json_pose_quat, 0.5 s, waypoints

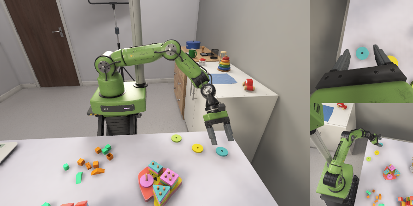R 325 512 63, 67 16 -73, 23 -97 0, 70. Camera 831 215 559, -86 2 -51, 4 100 -3
{"arm": {"position": [0.325, 0.512, 0.063], "rotation": [0.042, -0.922, -0.109, -0.368], "gripper": 0.070}}

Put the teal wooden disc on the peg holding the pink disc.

{"arm": {"position": [0.333, 0.515, 0.034], "rotation": [0.044, -0.923, -0.109, -0.368]}}
